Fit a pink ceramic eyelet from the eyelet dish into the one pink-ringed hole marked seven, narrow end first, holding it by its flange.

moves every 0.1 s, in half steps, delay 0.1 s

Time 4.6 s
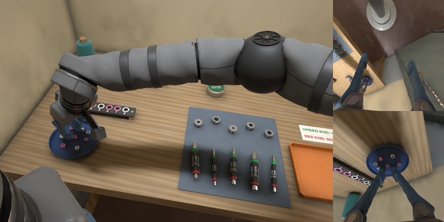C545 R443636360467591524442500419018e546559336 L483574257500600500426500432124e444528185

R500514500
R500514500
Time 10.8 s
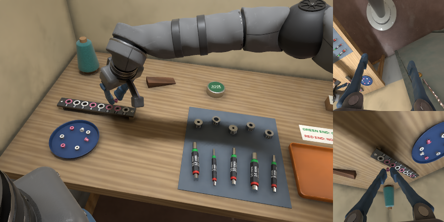C545 R470630388472589535422500437011e568553354 L483574257500600500426500432124e444528185

hold
R500504500
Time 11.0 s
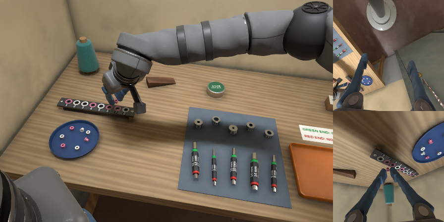C545 R470630388468586540422500437011e571555355 L483574257500600500426500432124e444528185

R500502500503500502500
hold
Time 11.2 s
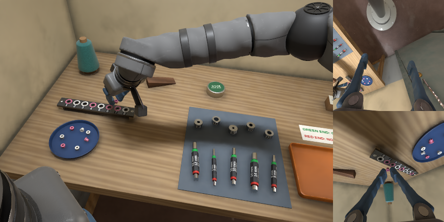C545 R470630388466584542422500437011e573555356 L483574257500600500426500432124e444528185

hold
hold
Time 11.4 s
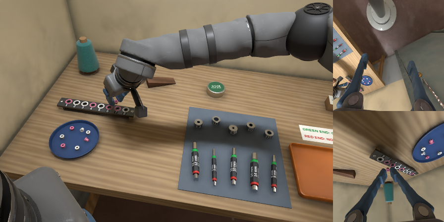C545 R470630388466584542422500437011e573555356 L483574257500600500426500432124e444528185

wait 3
R500504500
R500508500
R501512498
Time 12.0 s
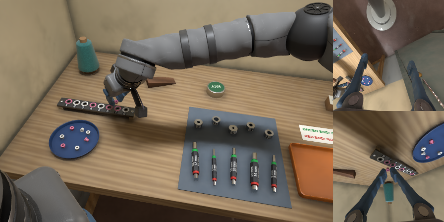C545 R470630388466584542422500437011e573555356 L483574257500600500426500432124e444528185

R501514498
R500514500
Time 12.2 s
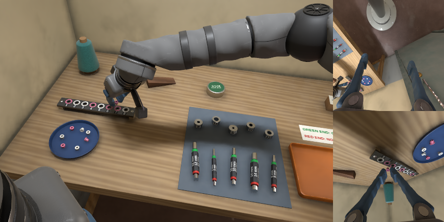C545 R470631388466584542422500437011e573556356 L483574257500600500426500432124e444528185

R500514500
R500514500
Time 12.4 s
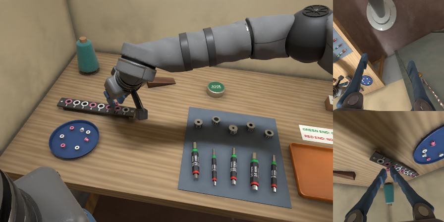C545 R470633388466584542422500437011e573556356 L483574257500600500426500432124e444528185

R500512500
R500512500
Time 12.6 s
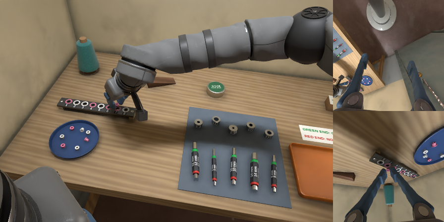C545 R470634388466584542422500437011e572557356 L483574257500600500426500432124e444528185

R500510500
R500508500
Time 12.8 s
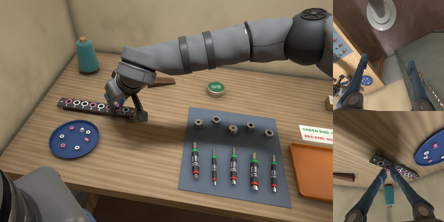C545 R470635388466584542422500437011e572558356 L483574257500600500426500432124e444528185

R500506500
R500506500
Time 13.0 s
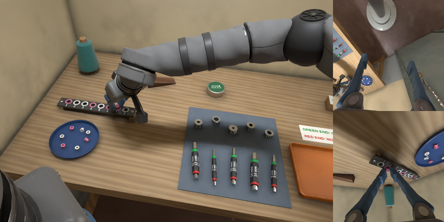C545 R470635388466584542422500437011e572558356 L483574257500600500426500432124e444528185

hold
R500506500
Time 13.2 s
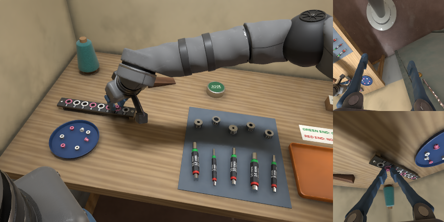C545 R470636388466584542422500437011e572558355 L483574257500600500426500432124e444528185

R500506500
hold
R500500500
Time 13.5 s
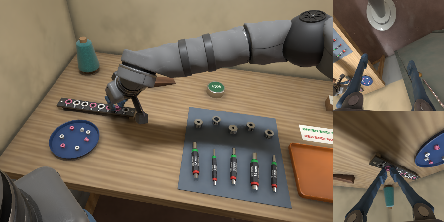C545 R470636388466584542422500437011e572558355 L483574257500600500426500432124e444528185

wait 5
R500500500500500500505
hold
hold
hold
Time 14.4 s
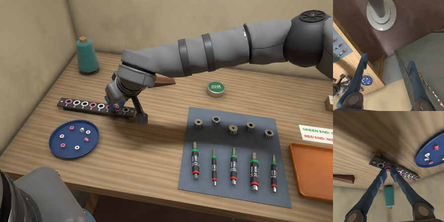C545 R470636388466584542422500437011e572558355 L483574257500600500426500432124e444528185

hold
hold
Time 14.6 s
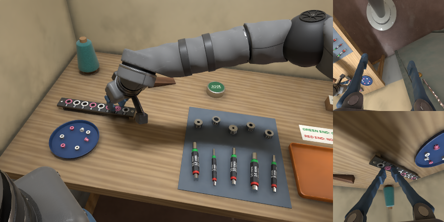C545 R470636388466584542422500437016e572558355 L483574257500600500426500432124e444528185

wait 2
R500490500500500500526
R500478500
R499454502
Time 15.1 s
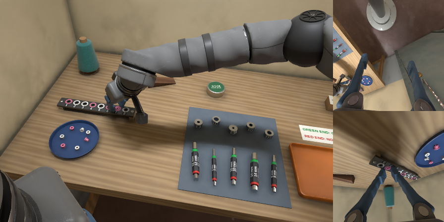C545 R470636388466584542422500437016e572558355 L483574257500600500426500432124e444528185

R500436500
R499418502
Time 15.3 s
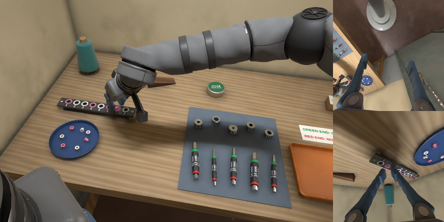C545 R470633388466584542422500437016e573557356 L483574257500600500426500432124e444528185

R500416500
R500426500
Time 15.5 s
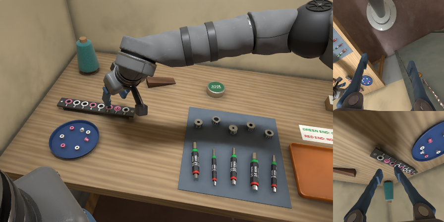C545 R470629388466584542422500437037e573553357 L483574257500600500426500432124e444528185

R500446500
R500468500
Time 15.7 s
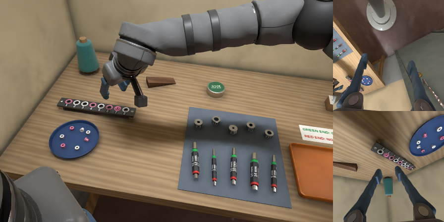C545 R470620388466584542422500437042e574549357 L483574257500600500426500432124e444528185

hold
hold
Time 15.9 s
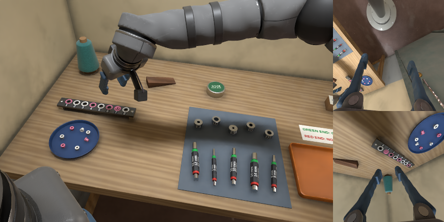C545 R470617388466584542422500437042e574547358 L483574257500600500426500432124e444528185

hold
hold
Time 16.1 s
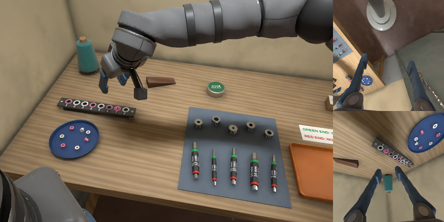C545 R470616388466584542422500437042e574547358 L483574257500600500426500432124e444528185

hold
hold
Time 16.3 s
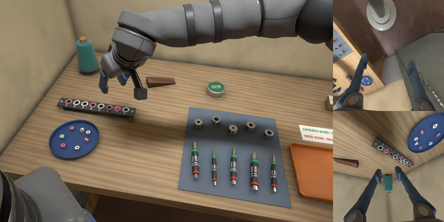C545 R470616388466584542422500437042e574547358 L483574257500600500426500432124e444528185

hold
hold
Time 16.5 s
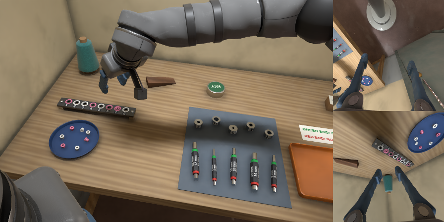C545 R470616388466584542422500437042e574547358 L483574257500600500426500432124e444528185

hold
hold
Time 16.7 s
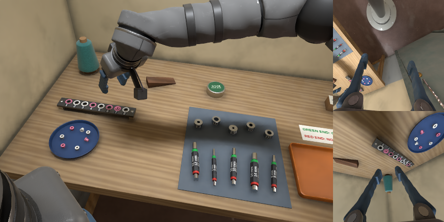C545 R470616388466584542422500437042e574547358 L483574257500600500426500432124e444528185

done
